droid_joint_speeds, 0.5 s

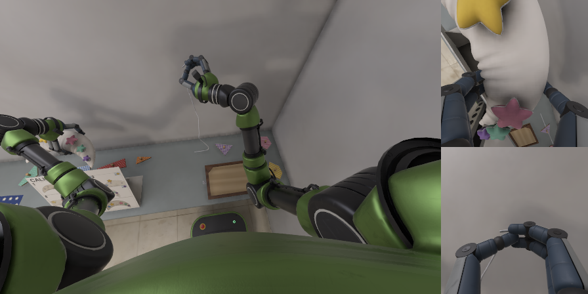R joints -16 14 131 45 -76 36, 602 33 651, 89 43 17, 30 -82 49, 0, tips 0 -3 127, 12 0 129, -12 0 129. L joints 47 34 82 39 -96 117, 551 611 349, 7 4 -100, 89 -45 4, 84, tips 0 51 145, 12 -52 146, -12 -50 147. Torso joints 761. Base. Head -8 62. Camera 98 -6 987, 46 -7 -88, -14 -99 0

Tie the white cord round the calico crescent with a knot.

[-0.17, -0.05, 0.06, 0.02, -0.07, 0.15, 1.00, 0.000, 0.000, 0.000, 0.000, 0.000, 0.000, 0.000, 0.000, 0.000, 0.00, 0.00, 0.00, 0.00, 0.00, 0.00, 0.45, 0.000, 0.000, 0.000, 0.000, 0.000, 0.000, 0.000, 0.000, 0.000, 0.000, 0.000, 0.000, 0.000, 0.00, 0.00]
